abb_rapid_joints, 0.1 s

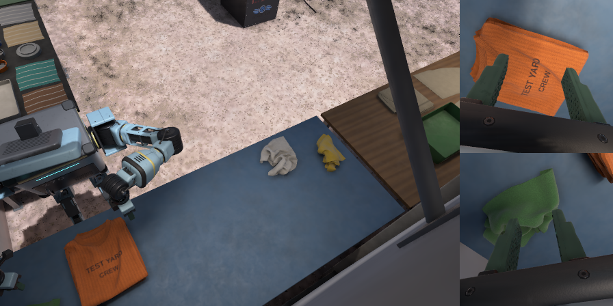R joints 119 53 -80 104 97 -101 82, 487 -278 1077, 3 3 -100, 49 87 4, 36. L joints 133 41 -86 107 110 -102 -17, 442 183 1145, 1 0 -100, 100 8 1, 60. Torso joints 442. Base. Camera 1042 213 2323, -45 33 -83, 52 85 6
T_ROB_R: MoveAbsJ [118.9,53.2,-80.0,103.9,97.3,-101.1,81.6], vmax, fine, tool0;
T_ROB_R: g_MoveTo 35.6;
T_ROB_L: MoveAbsJ [133.4,41.3,-85.8,106.6,110.4,-102.1,-17.3], vmax, fine, tool0;
T_ROB_L: g_MoveTo 60.3;
Set_torso [442.4];
Set_base [0.0,0.0,0.0];

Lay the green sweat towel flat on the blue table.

T_ROB_R: MoveAbsJ [117.1,56.1,-80.8,104.4,95.9,-100.3,65.7], vmax, fine, tool0;
T_ROB_L: MoveAbsJ [133.6,41.3,-85.7,106.6,110.5,-102.2,-17.3], vmax, fine, tool0;
Set_torso [441.5];
Set_base [0.1,0.0,0.0];
